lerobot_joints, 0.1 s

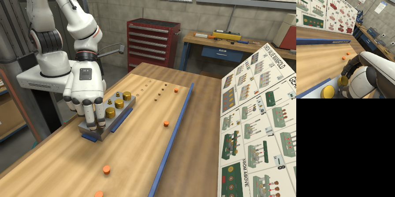R joints 34 8 120 -56 34 66, 484 -363 83, 0 1 -100, 32 -95 0, 30, tips 20 40 177, 33 92 177, 9 91 178, -14 61 79, -31 60 72. Torso joints 514. Base. Camera 694 -723 454, -10 81 -58, 99 16 6
{"j1.pos": 34.1, "j2.pos": 8.2, "j3.pos": 120.1, "j4.pos": -56.0, "j5.pos": 34.0, "j6.pos": 66.2, "grip.pos": 22, "thumb_x.pos": 20.3, "thumb_y.pos": 40.4, "thumb_z.pos": 176.6, "index_x.pos": 33.3, "index_y.pos": 91.6, "index_z.pos": 177.4, "middle_x.pos": 9.0, "middle_y.pos": 91.4, "middle_z.pos": 178.0, "ring_x.pos": -14.1, "ring_y.pos": 61.3, "ring_z.pos": 79.3, "little_x.pos": -31.3, "little_y.pos": 59.8, "little_z.pos": 72.1, "t1.pos": 513.8, "forward.pos": 0.0, "left.pos": 0.0, "turn_left.pos": 0.0}

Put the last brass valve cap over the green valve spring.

{"j1.pos": 29.7, "j2.pos": 12.1, "j3.pos": 115.2, "j4.pos": -62.3, "j5.pos": 50.5, "j6.pos": 79.8, "grip.pos": 11, "thumb_x.pos": 21.4, "thumb_y.pos": 54.4, "thumb_z.pos": 173.4, "index_x.pos": 32.5, "index_y.pos": 86.4, "index_z.pos": 176.2, "middle_x.pos": 9.0, "middle_y.pos": 82.4, "middle_z.pos": 174.0, "ring_x.pos": -14.3, "ring_y.pos": 61.7, "ring_z.pos": 79.0, "little_x.pos": -30.8, "little_y.pos": 59.7, "little_z.pos": 72.1, "t1.pos": 513.7, "forward.pos": 0.0, "left.pos": 0.0, "turn_left.pos": 0.0}
